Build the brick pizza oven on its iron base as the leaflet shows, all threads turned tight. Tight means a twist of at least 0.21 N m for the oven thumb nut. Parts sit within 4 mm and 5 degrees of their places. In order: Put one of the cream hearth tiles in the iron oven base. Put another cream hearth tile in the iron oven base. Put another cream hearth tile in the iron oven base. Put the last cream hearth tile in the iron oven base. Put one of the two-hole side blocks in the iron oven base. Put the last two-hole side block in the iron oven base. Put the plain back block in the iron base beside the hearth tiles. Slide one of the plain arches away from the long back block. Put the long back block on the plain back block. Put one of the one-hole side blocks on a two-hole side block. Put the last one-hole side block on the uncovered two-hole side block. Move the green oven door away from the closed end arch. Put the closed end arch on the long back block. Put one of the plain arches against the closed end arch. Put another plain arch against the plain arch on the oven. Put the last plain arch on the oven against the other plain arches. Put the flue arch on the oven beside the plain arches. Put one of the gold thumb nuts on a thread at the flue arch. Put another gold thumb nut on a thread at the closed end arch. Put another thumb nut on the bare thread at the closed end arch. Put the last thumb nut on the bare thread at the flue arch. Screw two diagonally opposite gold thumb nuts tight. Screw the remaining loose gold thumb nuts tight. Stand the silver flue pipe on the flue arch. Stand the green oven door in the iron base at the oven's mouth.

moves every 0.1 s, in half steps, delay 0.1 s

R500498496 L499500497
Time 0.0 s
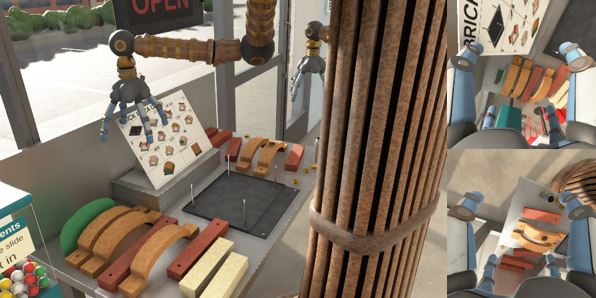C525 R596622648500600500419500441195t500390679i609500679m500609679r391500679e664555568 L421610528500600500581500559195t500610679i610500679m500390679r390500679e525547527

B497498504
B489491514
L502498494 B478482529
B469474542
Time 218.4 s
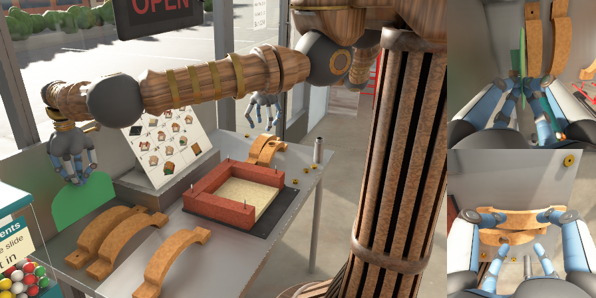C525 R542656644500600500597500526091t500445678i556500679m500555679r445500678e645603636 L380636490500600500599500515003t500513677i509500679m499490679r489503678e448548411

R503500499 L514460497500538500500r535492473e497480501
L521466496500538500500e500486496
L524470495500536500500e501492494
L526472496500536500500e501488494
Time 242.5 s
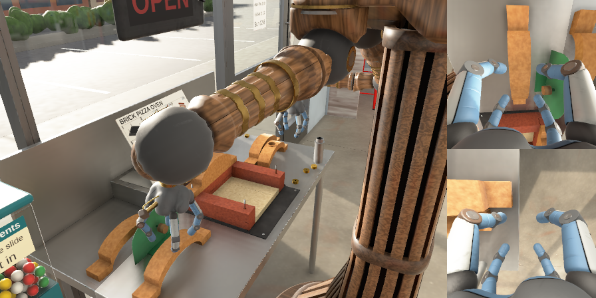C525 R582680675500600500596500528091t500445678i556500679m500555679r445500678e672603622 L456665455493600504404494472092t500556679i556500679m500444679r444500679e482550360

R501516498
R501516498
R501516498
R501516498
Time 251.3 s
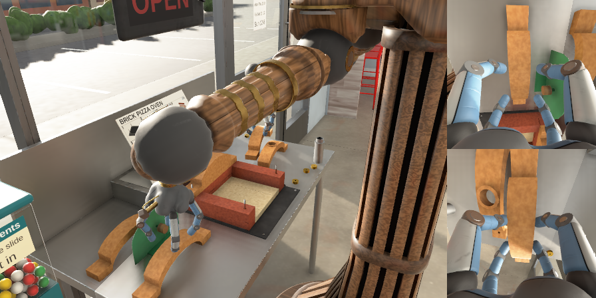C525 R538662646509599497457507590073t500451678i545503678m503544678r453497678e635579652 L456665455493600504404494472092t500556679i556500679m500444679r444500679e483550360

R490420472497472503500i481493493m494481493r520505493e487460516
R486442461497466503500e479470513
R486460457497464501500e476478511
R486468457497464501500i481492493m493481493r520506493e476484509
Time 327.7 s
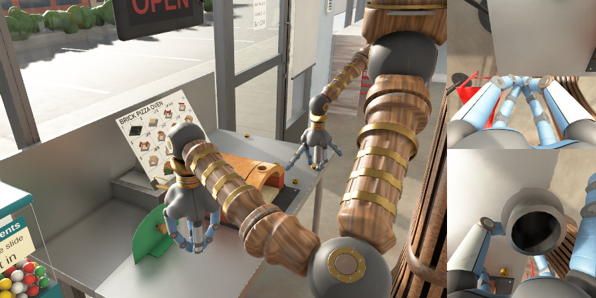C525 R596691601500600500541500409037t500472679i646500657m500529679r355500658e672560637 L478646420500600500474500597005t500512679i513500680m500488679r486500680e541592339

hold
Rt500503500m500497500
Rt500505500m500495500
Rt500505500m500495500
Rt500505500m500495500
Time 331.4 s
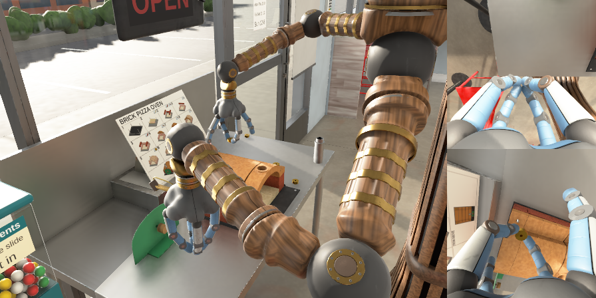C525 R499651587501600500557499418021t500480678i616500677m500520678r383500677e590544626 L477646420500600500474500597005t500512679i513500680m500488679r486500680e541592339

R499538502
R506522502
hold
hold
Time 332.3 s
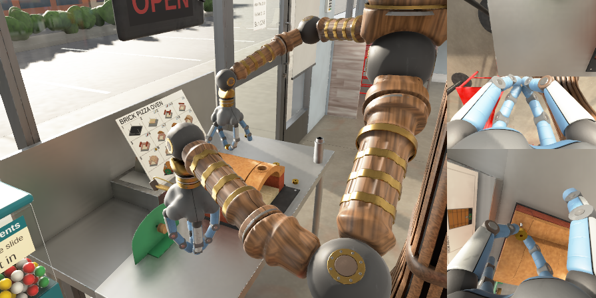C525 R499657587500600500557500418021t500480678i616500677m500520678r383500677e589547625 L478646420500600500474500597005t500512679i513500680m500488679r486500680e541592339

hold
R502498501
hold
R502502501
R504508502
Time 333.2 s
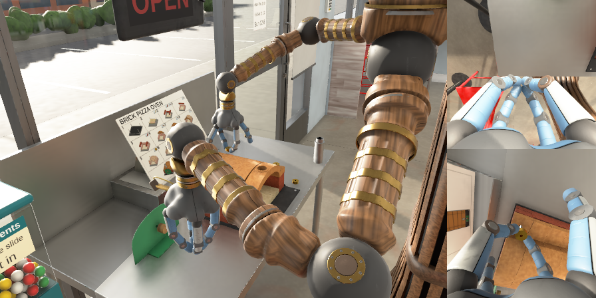C525 R499660588500600500557500418021t500480678i616500677m500520678r383500677e589548625 L478646420500600500474500597005t500512679i513500680m500488679r486500680e541592339

R502514501
R503516499
R503516499
R502514501
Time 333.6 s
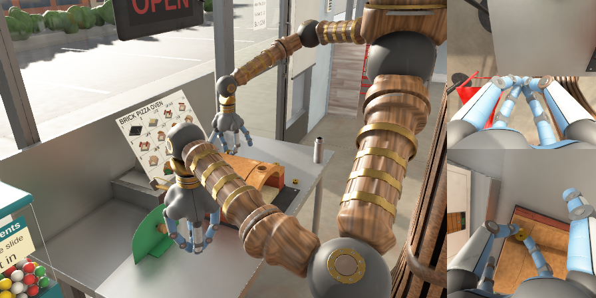C525 R499664588500600500557500418021t500480678i616500677m500520678r383500677e588552624 L478646420500600500474500597005t500512679i513500680m500488679r486500680e541592339

R504510502t500509495m501488494r501500500
hold
R504500502
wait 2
Rt500504498m501494497
Rt500500501m500499500
R504498502t500499500m500501500
Rt500498500m500502500
Rt500498499
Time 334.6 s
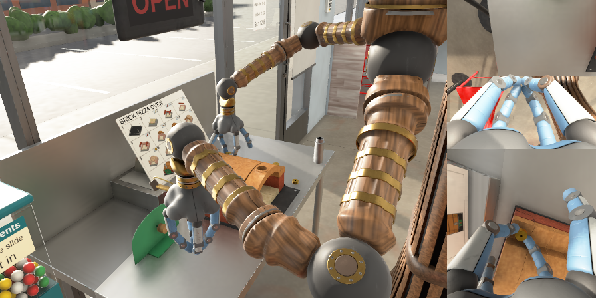C525 R499665588500600500557500418024t500479679i616500677m499522679r385500677e588553624 L478646420500600500474500597005t500512679i513500680m500488679r486500680e541592339

Rt500497499m500502499
Rm500503500
hold
Rt500498501i512500494m501502501r487500494
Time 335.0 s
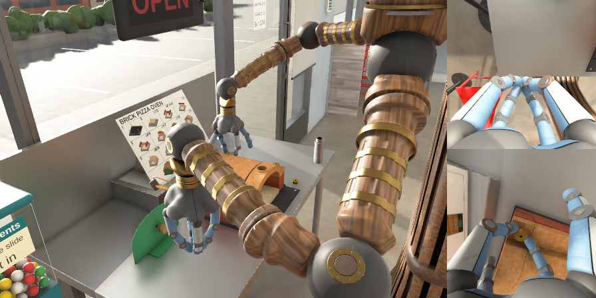C525 R499666588500600500557500418029t500476677i616500677m499524678r385500677e588553624 L478646420500600500474500597005t500512679i513500680m500488679r486500680e541592339

Rt500498501i517500491r479500489
R504490506t500498501i517500490m501501500r480500488
R508474517i516500489m500501500r486500490
R517466538500502500500t500497500i513500490m500503500r489500491e518476514
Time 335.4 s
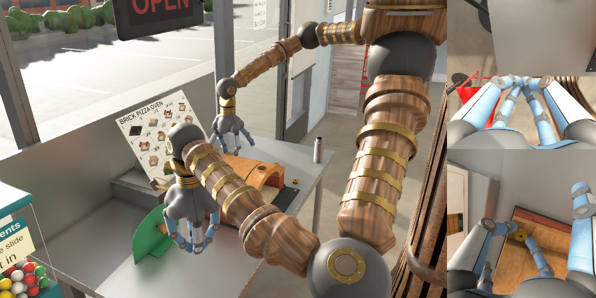C525 R500665588500600500557500418033t500474678i631500669m500526679r366500667e589552624 L478646420500600500474500597005t500512679i513500680m500488679r486500680e541592339

R525468563500506500500i510500492e532476522
R533476581498514499500t500498500i506500495r495500496e544486525
R536484594498520499500e548494525
R537490601500524500500r499500499e547494522
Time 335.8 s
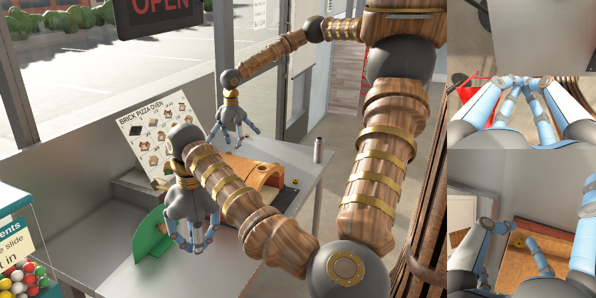C525 R505658603500600500550500414038t500471678i645500658m500529679r355500658e599546631 L478645420500600500474500597005t500512679i513500680m500488679r486500680e541592339

R539498602500528500500e548502521
R538498603500530500500e547504518
R539502602500528500500r497500497e538508514
R537504601502528501500e536508511
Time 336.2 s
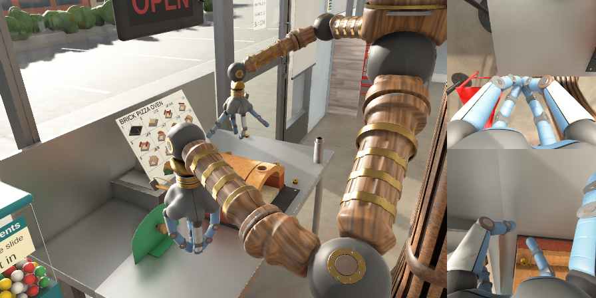C525 R513658626500600499531499405038t500471678i646500658m500529679r357500660e610547636 L478646420500600500474500597005t500512679i513500680m500488679r486500680e541592339

R538506599502528501500e527510509
R538506599500528500500e527514507
R537506601500528500500e522516505
R537510601502528501500e516518503
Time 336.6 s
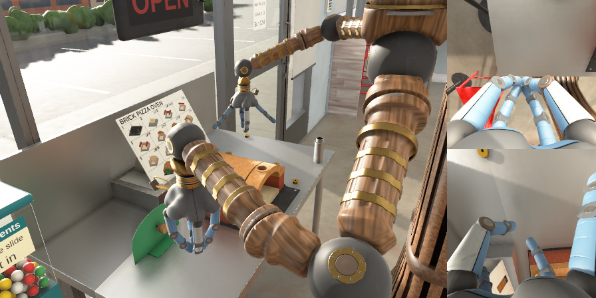C525 R520659646500600499512499401038t500471678i646500658m500529679r357500660e616548637 L478646420500600500474500597005t500512679i513500680m500488679r486500680e541593339

R538514599503528499500e507518499
R538520599503528499500e497522497
R537524596502526501500
R535532591502520501500
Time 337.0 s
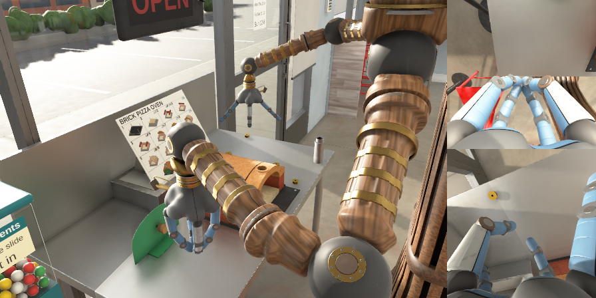C525 R528662669500600499490500400038t500471678i646500658m500529679r357500660e619552638 L478646420500600500474500597005t500512679i513500680m500488679r486500680e541592339

R532544583502514501500
R525550563502508501500
R515548535e466538483
R505534513
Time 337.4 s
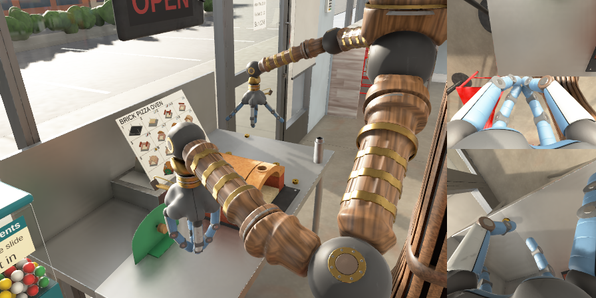C525 R534672687500600499478499402038t500471678i646500658m500529679r357500660e617562635 L478646420500600500474500597005t500512679i513500680m500488679r486500680e541592339

R502514501
hold
hold
hold
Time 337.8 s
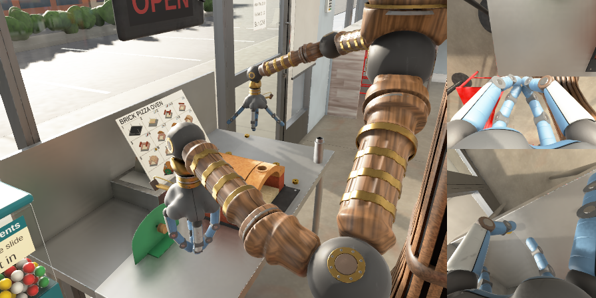C525 R535677689500600500479500402038t500471678i646500658m500529679r357500660e615565634 L478646420500600500474500597005t500512679i513500680m500488679r486500680e541592339

hold
R499498497
hold
hold
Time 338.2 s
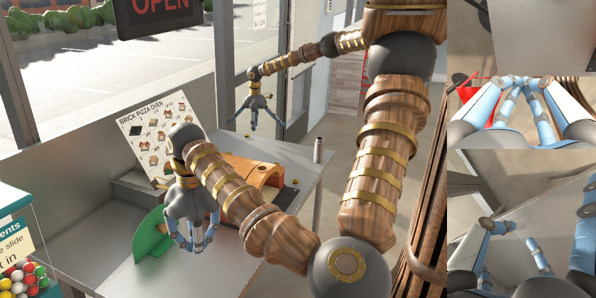C525 R535677689500600500479500402038t500471678i646500658m500529679r357500660e614565634 L478646420500600500474500597005t500512679i513500680m500488679r486500680e541592339

hold
B503500500
B512499499
B522499498
B528499497
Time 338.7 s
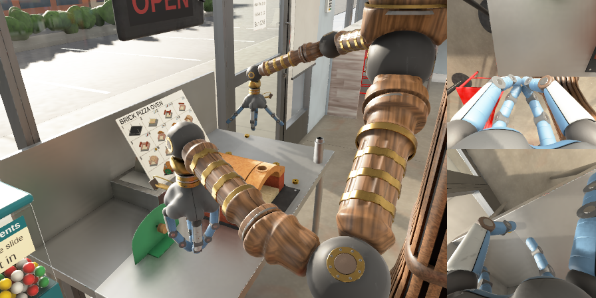C525 R534676689499600500479500402038t500471678i646500658m500529679r357500660e613565635 L477645421500600500474499597005t500512679i513500680m500488679r486500680e539592340

B526499498
B517499499
hold
hold
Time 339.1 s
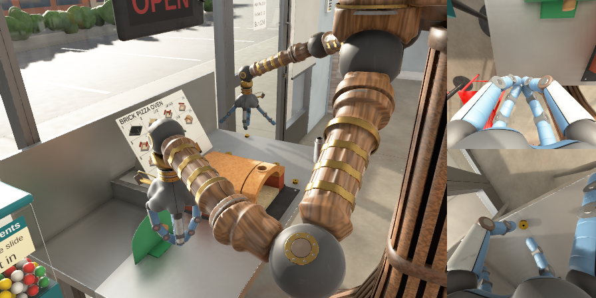C525 R524678697500600500478500402038t500471678i646500658m500529679r357500660e605565641 L465646429501600500475500597005t500512679i513500680m500488679r486500680e529592346

R511488494
R502498496500500500500
hold
hold
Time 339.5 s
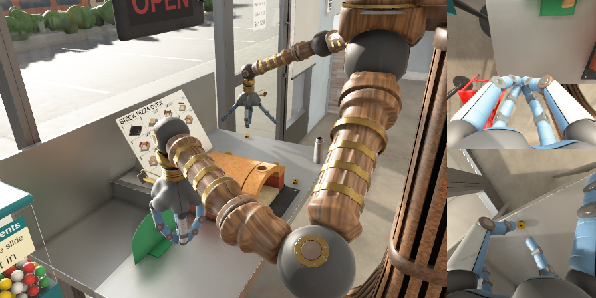C525 R527675695499600500478500402038t500471678i646500658m500529679r357500660e606564641 L468645427500600500475499597005t500512679i513500680m500488679r486500680e530592346

hold
hold
hold
hold
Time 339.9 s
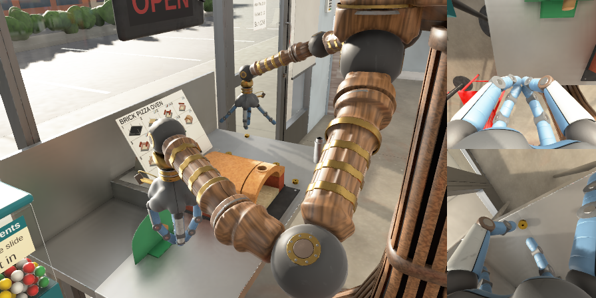C525 R525677696500600500478500402038t500471678i646500658m500529679r357500660e605565641 L467646428500600500475500597005t500512679i513500680m500488679r486500680e530592346

R498520495
R494544493
R495552491500498500500
R498546495
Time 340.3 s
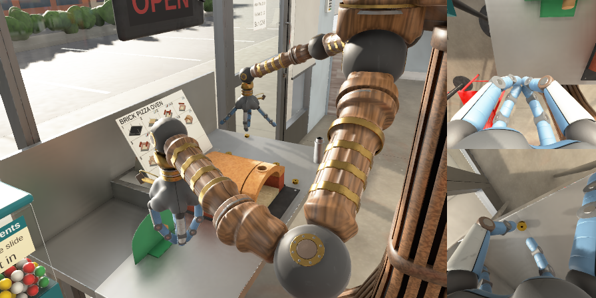C525 R525683695500600499478499402038t500471678i646500658m500529679r357500660e601570638 L467646428500600500475500597005t500512679i513500680m500488679r486500680e530592346

R501536494
R503526497
R504514500
hold
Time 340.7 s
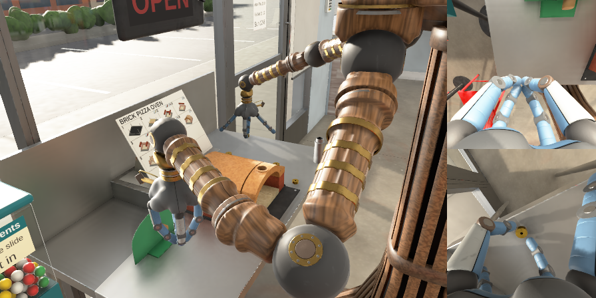C525 R525690694500600500479500402038t500471678i646500658m500529679r357500660e599575635 L467646428500600500475500597005t500512679i513500680m500488679r486500680e530592346

hold
Rt500502500m500498500r497500497
Rt500507500m500492500
Rt500501500m500498499
Rt500504498i498500501m500493497r499500499
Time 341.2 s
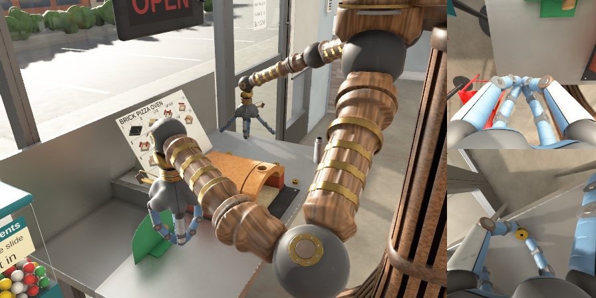C525 R525691694500600500479500402034t500474678i646500658m500527679r357500660e598575635 L467646428500600500475500597005t500512679i513500680m500488679r486500680e530592346

Rt500503500i500501500m500496500r497500497
Rt500503501i501500499m500498501
Rt500502501m500498501
Rt500502500m500499500
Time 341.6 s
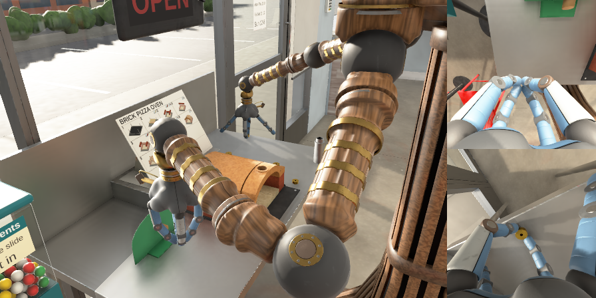C525 R525691695500600500479500402025t500477678i646500658m500522678r358500661e599575635 L467646428500600500475500597005t500512679i513500680m500488679r486500680e530592346

Rt500503498i498500501m500495497r497500497
Rt500506496i494500505m500489494r501500500
R502494496t500509495i492500506m500486493r505500504
R501478494i492500506m500488494r506500505
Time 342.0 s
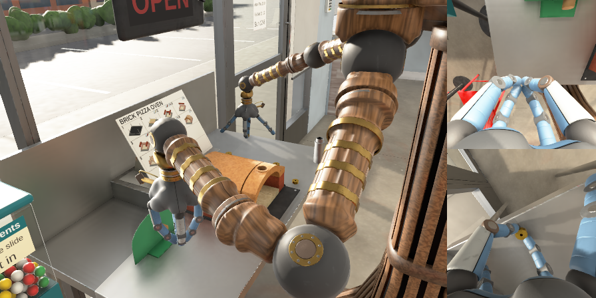C525 R525691694500600500479500402022t500479678i642500661m500520677r362500664e599575635 L467646428500600500475500597005t500512679i513500680m500488679r486500680e530592346

R503458488t500508496i492500506r505500504e514468519
R505440474500502500500i492500505r504500502
R504430456500504500500i492500505r503500502
R503428438498508499500i492500505r503500502
